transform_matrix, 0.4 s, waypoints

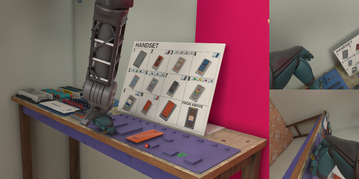R 190 -321 0, 60 -1 -80, 4 100 2, 6, tips 17 32 106, 18 62 107, 6 43 74, -10 40 66. L 340 -21 446, 0 0 -100, -100 0 0, 96, tips 15 12 123, 21 -106 124, 4 -106 125, -13 -107 122. Base. Camera -343 -997 296, 68 71 -18, 73 -69 2
right matrix: -0.800 0.044 0.598 0.190 0.047 0.999 -0.009 -0.321 -0.598 0.021 -0.801 0.000; gripper: 0.006; thumb: 0.017 0.032 0.106; index: 0.018 0.062 0.107; middle: 0.006 0.043 0.074; ring: -0.010 0.040 0.066
left matrix: 0.001 -1.000 0.000 0.340 -1.000 -0.001 0.000 -0.021 0.000 0.000 -1.000 0.446; gripper: 0.096; thumb: 0.015 0.012 0.123; index: 0.021 -0.106 0.124; middle: 0.004 -0.106 0.125; ring: -0.013 -0.107 0.122
base: 0.000 0.000 0.000

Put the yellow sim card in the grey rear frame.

right matrix: -0.801 0.044 0.597 0.190 0.047 0.999 -0.010 -0.320 -0.597 0.020 -0.802 -0.002; gripper: 0.000; thumb: 0.018 0.037 0.107; index: 0.019 0.058 0.108; middle: 0.006 0.043 0.075
left matrix: 0.000 -1.000 0.000 0.340 -1.000 0.000 0.001 -0.021 -0.001 0.000 -1.000 0.445
